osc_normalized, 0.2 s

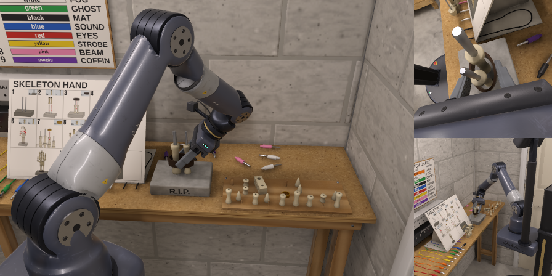R 505 -48 85, -17 65 -74, 97 26 0, 45. Base. Camera -329 -404 674, 82 28 -50, 31 -95 -1

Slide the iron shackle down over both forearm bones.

[0.001, 0.001, -0.116, 0.000, 0.000, 0.000, 0.35, 0.000, 0.000, 0.000]
